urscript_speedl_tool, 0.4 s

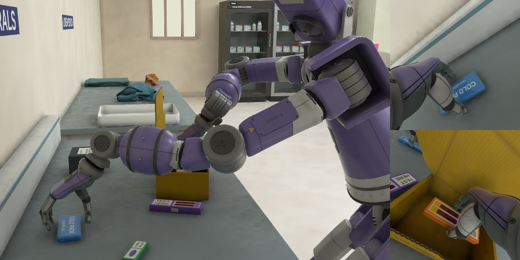R -32 440 1335, 1 100 0, -100 1 1, 42, tips 15 18 124, 21 75 125, 4 76 125, -13 75 121. L -317 482 1022, 0 100 0, 97 0 24, 74, tips 15 -2 124, 21 -91 125, 4 -91 125, -12 -91 122. Base. Camera 1311, 0 24 97, 100 0 0

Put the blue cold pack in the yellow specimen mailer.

speedl(in_tool([0.002, 0.001, 0.108, 0.00, 0.00, 0.00]), a=5) # right
rq_move(181) # right
set_thumb([0.000, 0.000, 0.000]) # right
set_index([0.000, 0.000, 0.000]) # right
set_middle([0.000, 0.000, 0.000]) # right
set_ring([0.000, 0.000, 0.000]) # right
speedl(in_tool([0.000, -0.001, 0.028, 0.00, 0.00, 0.00]), a=5) # left
rq_move(60) # left
set_thumb([0.000, 0.000, 0.000]) # left
set_index([0.000, 0.000, 0.000]) # left
set_middle([0.000, 0.000, 0.000]) # left
set_ring([0.000, 0.000, 0.000]) # left
set_base([0.000, 0.000, 0.000])
